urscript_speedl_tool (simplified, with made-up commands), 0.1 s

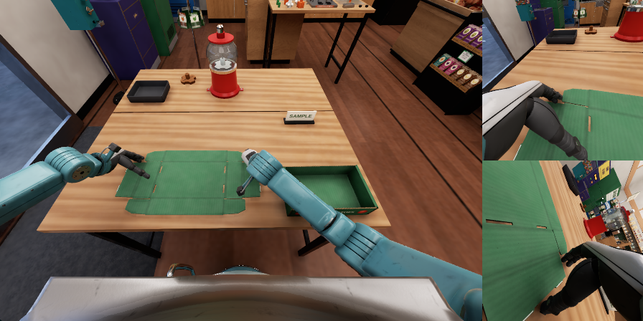R 52 549 361, 27 95 15, -43 -2 90, 87, tips 16 -3 125, 22 98 126, 4 98 125. L -356 530 360, 53 84 13, 56 -23 -80, 96, tips 15 12 123, 21 -106 124, 4 -109 125. Base. Head 0 54. Camera 1424, 0 81 59, 100 0 0

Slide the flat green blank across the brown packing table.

right: speedl(in_tool([0.002, -0.006, 0.000, 0.00, 0.01, 0.04]), a=5)
right: rq_move(22)
right: set_thumb([0.000, 0.000, 0.000])
right: set_index([0.000, 0.000, 0.000])
right: set_middle([0.000, 0.000, 0.000])
left: speedl(in_tool([-0.003, 0.007, 0.000, -0.01, 0.00, 0.03]), a=5)
left: rq_move(0)
left: set_thumb([0.000, 0.000, 0.000])
left: set_index([0.000, 0.000, 0.000])
left: set_middle([0.000, 0.014, -0.005])
set_base([0.000, 0.000, 0.00])
set_head([0.00, 0.00])
